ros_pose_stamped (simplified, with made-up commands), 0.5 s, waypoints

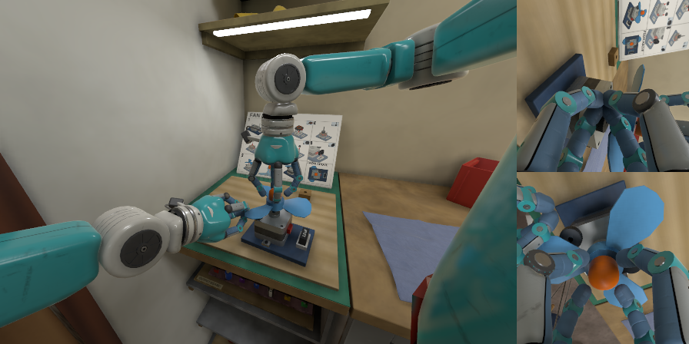R 352 -315 1039, 0 -2 -100, -69 -72 1, 37, tips 0 -25 123, 25 0 123, 0 25 123, -25 0 123. L 399 -257 993, 15 -92 -37, 74 -14 65, 3, tips 0 8 122, 7 0 122, 0 -8 123, -7 0 122. Base. Head -44 24. Camera 143 -64 1232, 66 -63 -41, -69 -72 0
right_pose: {position: {x: 0.3521, y: -0.3153, z: 1.0394}, orientation: {x: 0.927, y: -0.374, z: 0.002, w: 0.007}}
right_gripper: {position: 0.0372}
right_thumb: {thumb_x: 0.0000, thumb_y: -0.0254, thumb_z: 0.1230}
right_index: {index_x: 0.0250, index_y: 0.0000, index_z: 0.1230}
right_middle: {middle_x: 0.0000, middle_y: 0.0252, middle_z: 0.1226}
right_ring: {ring_x: -0.0250, ring_y: 0.0000, ring_z: 0.1230}
left_pose: {position: {x: 0.3989, y: -0.2571, z: 0.9925}, orientation: {x: 0.734, y: 0.379, z: -0.176, w: 0.535}}
left_gripper: {position: 0.0026}
left_thumb: {thumb_x: 0.0000, thumb_y: 0.0084, thumb_z: 0.1220}
left_index: {index_x: 0.0073, index_y: 0.0000, index_z: 0.1221}
left_middle: {middle_x: 0.0000, middle_y: -0.0076, middle_z: 0.1226}
left_ring: {ring_x: -0.0072, ring_y: 0.0000, ring_z: 0.1221}
base: {forward: 0.0000, left: 0.0000, turn_left: 0.000}
head: {pan: -0.764, tilt: 0.422}

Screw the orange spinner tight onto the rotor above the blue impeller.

right_pose: {position: {x: 0.3524, y: -0.3157, z: 1.0378}, orientation: {x: 0.850, y: -0.526, z: 0.003, w: 0.001}}
right_gripper: {position: 0.0224}
right_thumb: {thumb_x: 0.0000, thumb_y: -0.0162, thumb_z: 0.1230}
right_index: {index_x: 0.0162, index_y: 0.0000, index_z: 0.1231}
right_middle: {middle_x: 0.0000, middle_y: 0.0183, middle_z: 0.1227}
right_ring: {ring_x: -0.0167, ring_y: 0.0000, ring_z: 0.1230}
left_pose: {position: {x: 0.3988, y: -0.2571, z: 0.9926}, orientation: {x: 0.734, y: 0.379, z: -0.176, w: 0.535}}
left_gripper: {position: 0.0000}
left_thumb: {thumb_x: 0.0000, thumb_y: 0.0064, thumb_z: 0.1209}
left_index: {index_x: 0.0038, index_y: 0.0000, index_z: 0.1202}
left_middle: {middle_x: 0.0000, middle_y: -0.0033, middle_z: 0.1204}
left_ring: {ring_x: -0.0038, ring_y: 0.0000, ring_z: 0.1202}
head: {pan: -0.763, tilt: 0.421}
